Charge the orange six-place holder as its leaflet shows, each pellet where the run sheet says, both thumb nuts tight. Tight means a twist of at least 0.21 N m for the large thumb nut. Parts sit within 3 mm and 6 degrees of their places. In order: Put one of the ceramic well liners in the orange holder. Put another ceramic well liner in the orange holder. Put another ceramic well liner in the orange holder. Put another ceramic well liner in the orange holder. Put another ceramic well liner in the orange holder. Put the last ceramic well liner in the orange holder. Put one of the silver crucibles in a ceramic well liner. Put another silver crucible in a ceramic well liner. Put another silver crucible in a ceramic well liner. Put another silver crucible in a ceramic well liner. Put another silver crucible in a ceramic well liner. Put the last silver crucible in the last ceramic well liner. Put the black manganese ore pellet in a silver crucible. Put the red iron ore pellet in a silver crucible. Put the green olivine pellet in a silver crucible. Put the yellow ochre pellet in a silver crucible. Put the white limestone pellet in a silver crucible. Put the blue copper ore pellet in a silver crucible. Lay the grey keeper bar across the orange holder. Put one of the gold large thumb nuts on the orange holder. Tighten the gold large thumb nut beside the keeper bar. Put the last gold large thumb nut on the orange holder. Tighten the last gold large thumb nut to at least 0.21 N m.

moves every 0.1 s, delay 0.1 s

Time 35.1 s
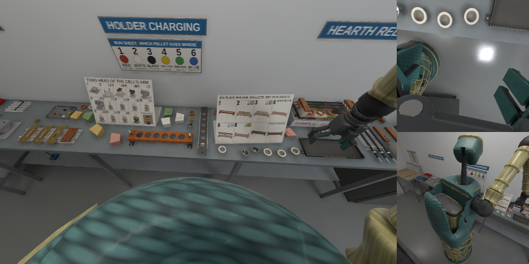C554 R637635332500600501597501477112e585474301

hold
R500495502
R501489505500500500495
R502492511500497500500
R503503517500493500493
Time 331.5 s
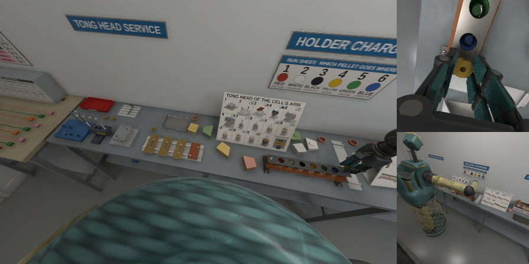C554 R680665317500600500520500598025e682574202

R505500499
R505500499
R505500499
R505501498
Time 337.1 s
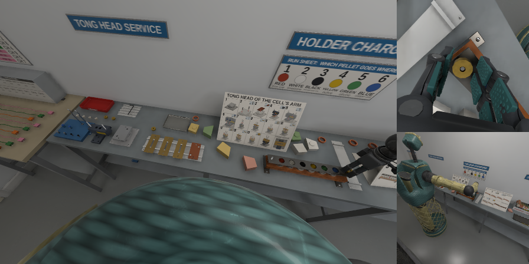C554 R685670316500600500410500456038e683574202

R499499500500452501500
R499499500500449501500
R499500500500450501500
R499500500499450501500
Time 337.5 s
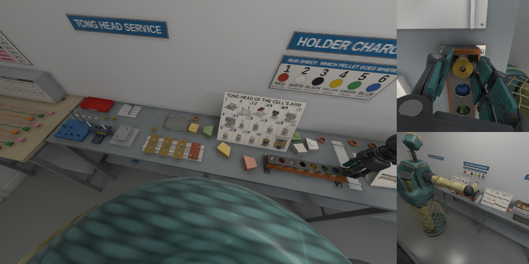C554 R685670316500600500461500408038e683574202

R499499500499449501500
R499499500500449501500
R499499500500449501500
R499499500500450501500
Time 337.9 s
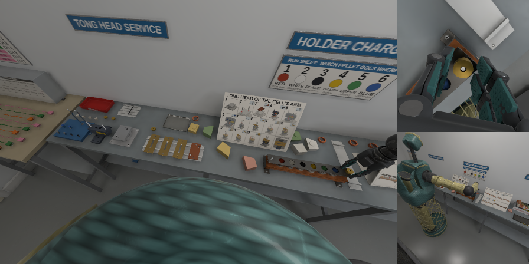C554 R685670316500600500544500410038e683574202

R499499500500450501500
R499500500499449501500
R499500500499449501500
R499499500500449501500
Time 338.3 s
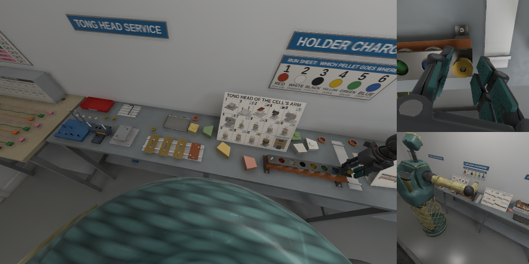C554 R685670316500600500594500466038e683574202

R499499500500449501500
R499499500500449501500
R499500500500450501500
R499500500500450501500
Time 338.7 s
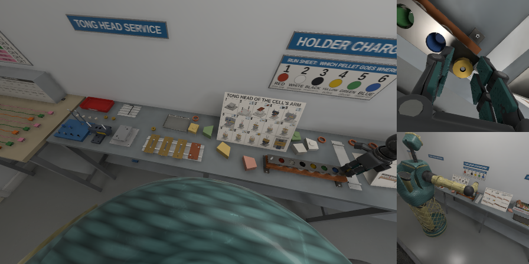C554 R685670316500600500592500540038e683574202

R499499500500449501500
R499499500500449501500
R499499500499449501500
R499499500499449501500
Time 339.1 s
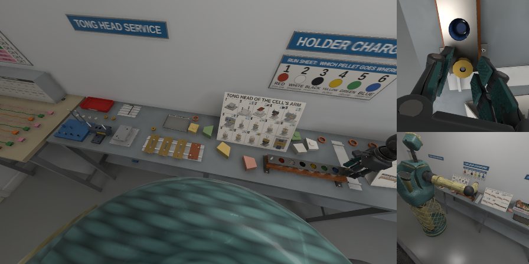C554 R685670316500600500539500592038e683574202

R499499500500449501500
R498500500500450501500
R499500500500449501500
R499499500500449501500
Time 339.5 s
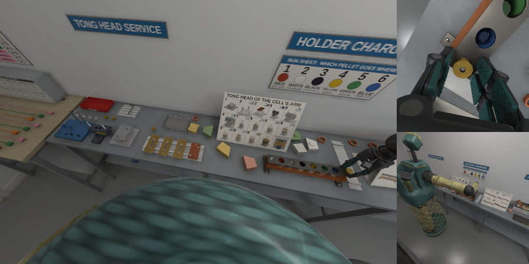C554 R685670316500600500464500593038e683573203

R499499500500449501500
R499499500500450501500
R499500500500457501500
R499500500500465501500
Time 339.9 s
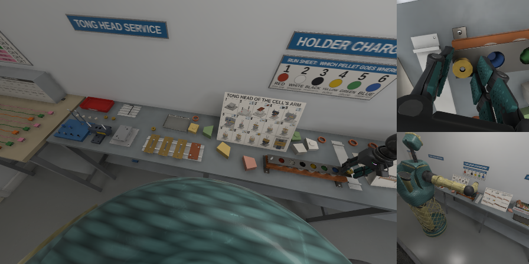C554 R685670316500600500411500546038e683574202

R499499500500480500500
R499499500500493500500
hold
hold
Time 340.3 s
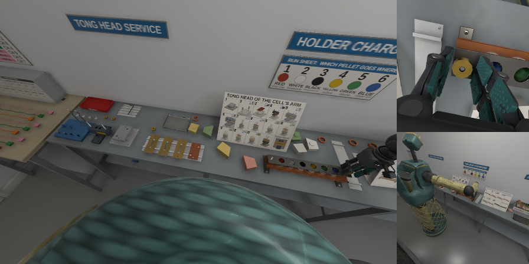C554 R685670316500600500404500529038e683574202

R500500500500500500483
hold
R499499500
hold
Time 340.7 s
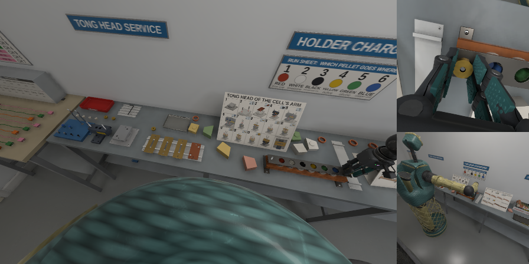C554 R685670316500600500404500529025e683574202

R499499500500506500500
R499499500500519499500
R499499500500532499500
R499499500500543499500
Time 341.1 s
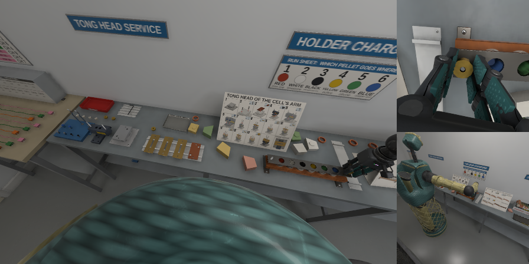C554 R685670316500600500415500553025e683574202

R499499500500548498500
R499499500500550498500
R499499500500551498500
R499499500500551499500
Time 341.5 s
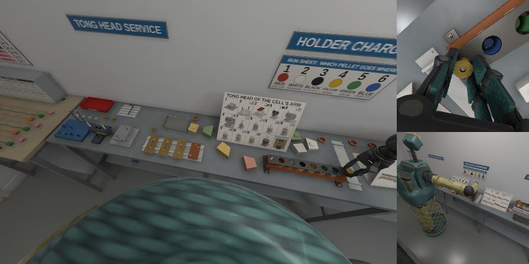C554 R685670316500600500474500596025e683574202

R499499500500551499500
R499499500500551498500
R499499500500550498500
R499499500500550499500
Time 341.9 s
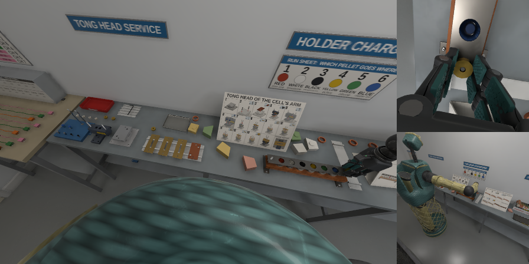C554 R685670316500600500539500592025e683574202

R499499500500551499500
R499499500500552498500
R499499500500551498500
R499499500500551499500
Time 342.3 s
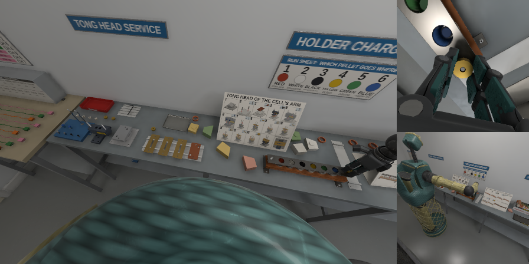C554 R685671316500600500595500531025e683574202

R499499500500551499500
R499499500500551498500
R499499500500551498500
R499499500500551498500
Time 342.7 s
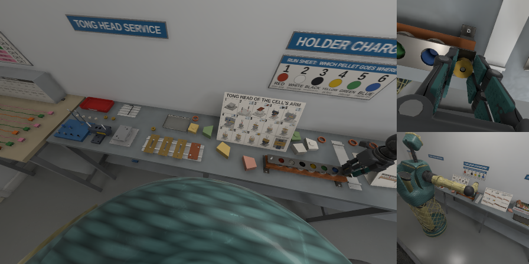C554 R685671316499600500590501456025e682574202

R499499500500550498500
R499499500500551498500
R499499500500551499500
R499500500500551499500
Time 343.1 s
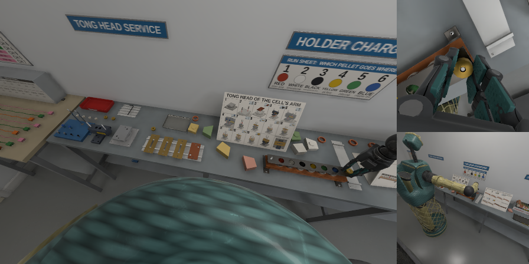C554 R685671316500600501535501406025e683574202

R499500500500551498500
R499500500500551498500
R499500500500550499500
R499500500500551499500
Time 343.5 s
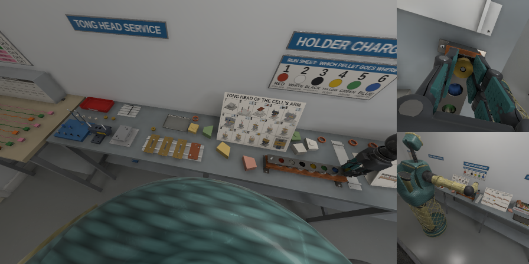C554 R685671316500600500469500405025e683574202

R499500500500551499500
R499500500500549499500
R499500500500543499500
R499499500500532498513
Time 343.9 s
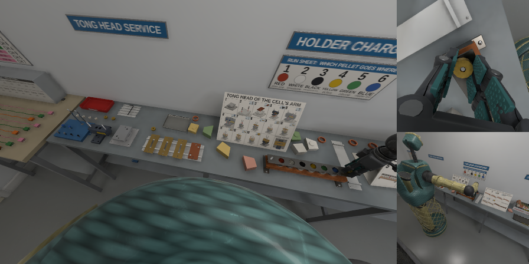C554 R685671316499600500410499456025e683573203

R499499500500518499500
hold
R499500500
R499500500500497499500
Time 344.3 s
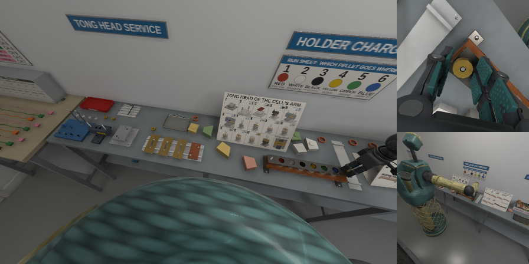C554 R685670316499600500404499471038e683573203

R499500500500485500500
R499499500500472501500
R499499500500461501500
R499500500500453501500
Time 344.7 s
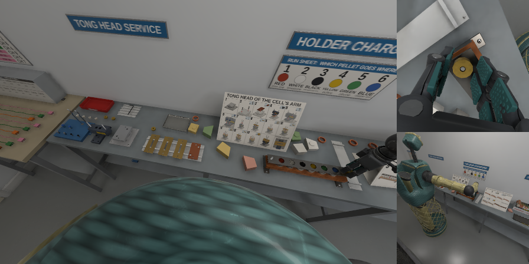C554 R685670316500600500422500437038e683574202

R499500500500450501500
R499499500500449501500
R499499500500449501500
R500500500500449501500
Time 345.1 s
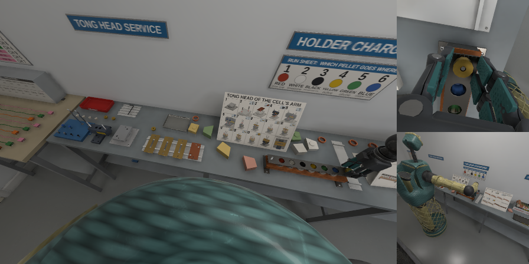C554 R685670316500600500486500401038e683574202

R500500500500449501500
R499499500500449501500
R499499500500450501500
R499499500500450501500
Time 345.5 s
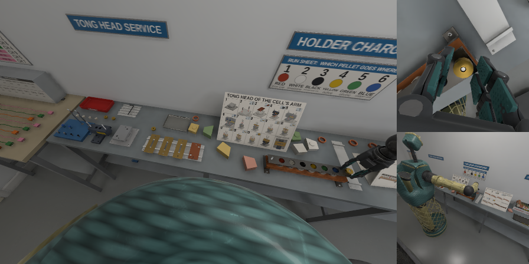C554 R685671316500600500551501414038e683574202

R499499500500449501500
R499499500500450501500
R499500500500450501500
R499500500500449500500
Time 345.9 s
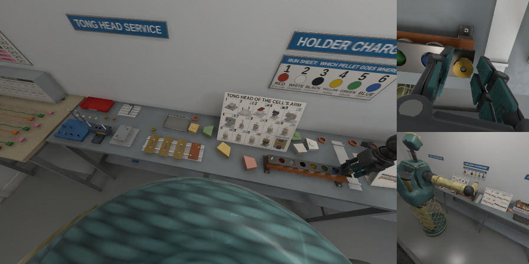C554 R685671316499600500598501482038e683574202

R499499500500449500500
R499499500499449501500
R499499500499450501500
R499499501500450501500
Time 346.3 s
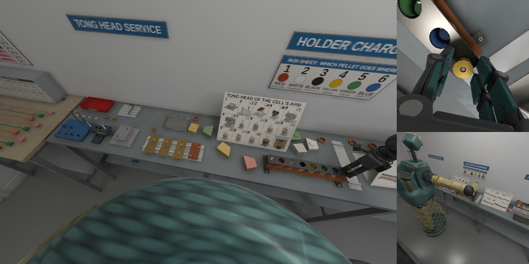C554 R685671316500600500584500555038e683573203

R499499500500449501500
R499499500500449501500
R498499500500450501500
R499499500500449501500
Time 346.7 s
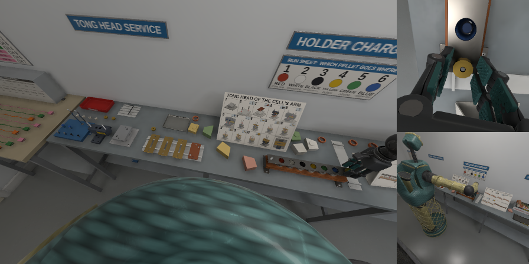C554 R685671316500600500522500597038e683573203

R499500500500449501500
R499500500500450501500
R499499500499450501500
R499499500499449501500
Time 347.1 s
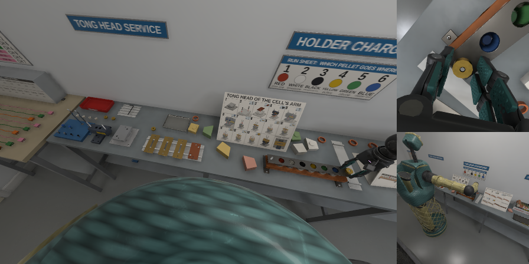C554 R685671316500600500457500590038e683573202

R499499500500450501500
R499500500500456501500
R499500499500464501500
R499499500500478501500
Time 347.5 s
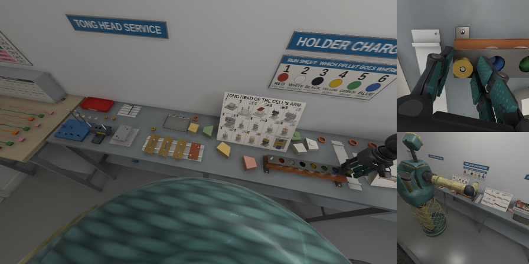C554 R685671316500600500409500542038e683573203

R499500500500491500500
hold
hold
R499499500500501500484
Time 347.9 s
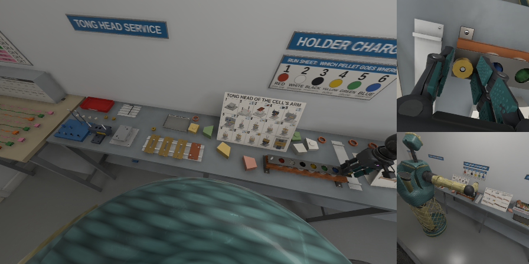C554 R685671316500600500404500529038e683573203

hold
hold
hold
R499500500500501500500
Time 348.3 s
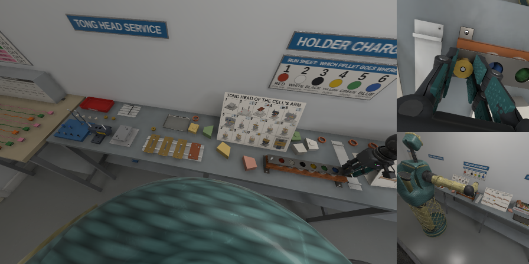C554 R685671316500600500404500530026e683573203

R499500500500511500496
R499500500500524499500
R499500500500536499500
R499500500500545499500
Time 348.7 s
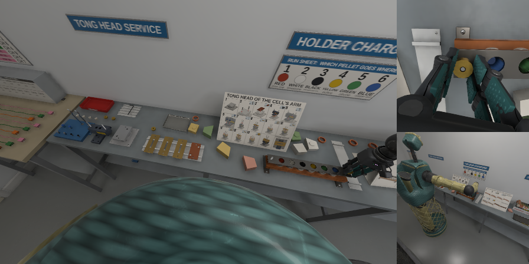C554 R685671316500600500419500558026e683573203

R499500500500550498500
R499500500500551498500
R499500500500551498500
R499500500500551499500
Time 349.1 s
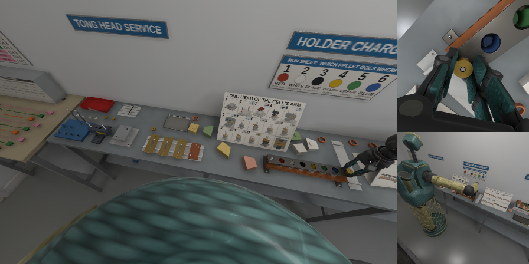C554 R685671316500600500480500598026e683573203

R499500500500551499500
R499500500500551498500
R499500500500551498500
R499500500500551499500
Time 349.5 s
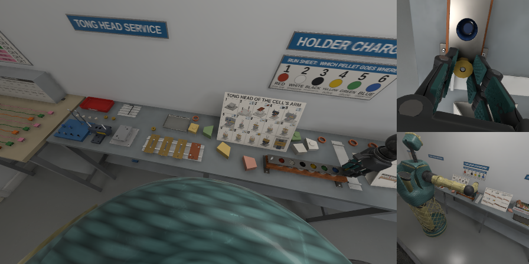C554 R685671316500600500554500584026e683573203

R499500500500551499500
R499500500500551498500
R499500500500551498500
R499500500500551498500
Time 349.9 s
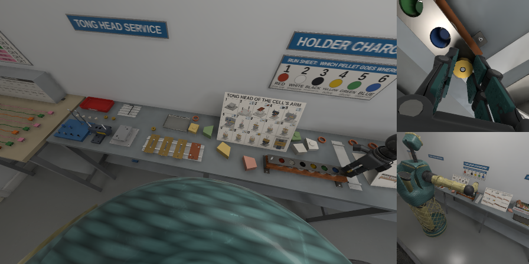C554 R685671316500600500597500523026e683573203

R499500500500551498500
R499500500500551498500
R499500500501550498500
R499500500501550498500
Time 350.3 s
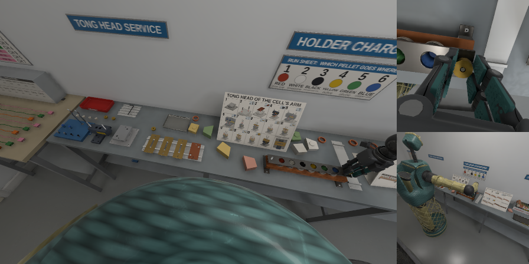C554 R685671316500600500586500449026e683573202

R499500500500550499500
R499500500500551499500
R499500500500551499500
R499500500500551499500
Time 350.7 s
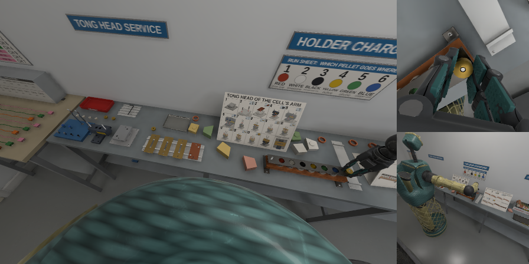C554 R685671316500600500527500404025e683574202

R499500500500550499500
R499500500500551498500
R499500500500551498500
R499500500500551499500
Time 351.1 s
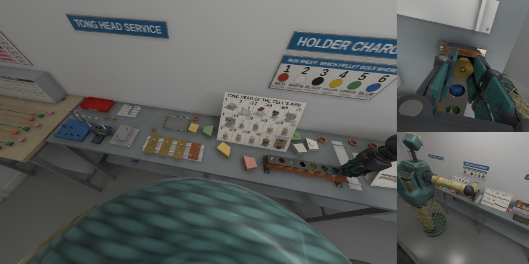C554 R685671316500600500453500412025e683573203

R499500500500551499500
R499500500500546498500
R499500500500539498500
R499499500500527499512
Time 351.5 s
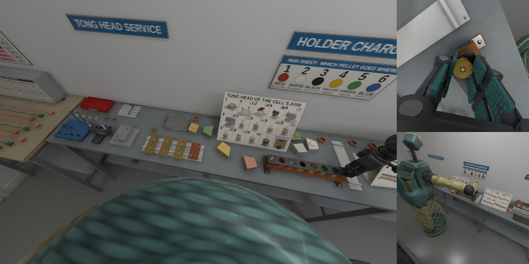C554 R685671316500600500408500461025e684572203

hold
hold
hold
R499500500500493500500
